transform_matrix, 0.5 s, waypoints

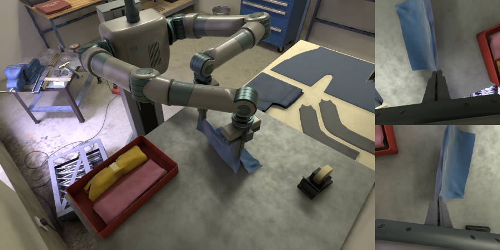R 774 24 151, 0 0 -100, 7 100 0, 2. L 540 39 151, 0 -1 -100, -7 -100 1, 3. Base. Camera 1130 -391 887, -58 35 -73, 56 83 -5
right matrix: -0.997 0.075 0.001 0.774 0.075 0.997 0.001 0.024 -0.001 0.002 -1.000 0.151; gripper: 0.002
left matrix: 0.998 -0.069 0.002 0.540 -0.069 -0.998 -0.006 0.039 0.002 0.006 -1.000 0.151; gripper: 0.003
base: 0.000 0.000 0.000

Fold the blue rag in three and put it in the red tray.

right matrix: -0.986 0.168 0.000 0.767 0.168 0.986 0.000 0.008 0.000 0.000 -1.000 0.214; gripper: 0.003
left matrix: 0.986 -0.164 0.000 0.534 -0.164 -0.986 -0.001 0.043 0.001 0.001 -1.000 0.214
